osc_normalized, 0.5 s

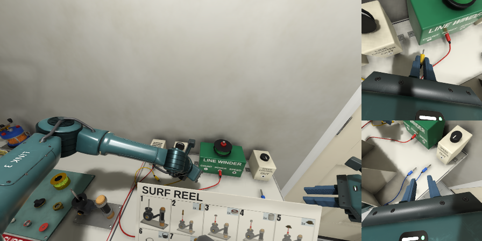R 396 -348 158, 34 55 -76, 85 -53 0, 28. L 483 13 83, 47 -28 -84, -54 -84 -2, 10. Base. Camera 117 13 590, 82 12 -56, 15 -99 0

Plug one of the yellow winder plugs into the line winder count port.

[0.000, 0.000, 0.000, 0.000, 0.000, 0.000, 0.48, 0.029, -0.269, -0.118, -0.017, -0.006, 0.566, 1.00, 0.000, 0.000, 0.000]
